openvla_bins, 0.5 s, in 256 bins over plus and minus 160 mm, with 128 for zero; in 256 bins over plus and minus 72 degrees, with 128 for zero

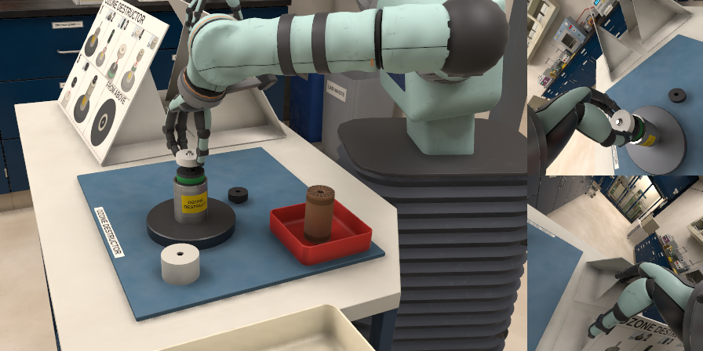R -89 -282 1104, -3 90 43, -100 0 -7, 81, tips 13 -10 103, 18 89 104, 3 90 105. L -110 -35 858, -3 90 44, 65 35 -68, 36, tips 13 -13 105, 18 -62 105, 3 -62 105. Base. Camera 1341, 3 -90 -43

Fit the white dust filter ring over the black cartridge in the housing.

128 128 128 128 128 128 255 128 128 128 128 128 128 128 128 128 128 138 132 128 128 128 68 129 130 128 128 128 128 128 128 128 128 128 128
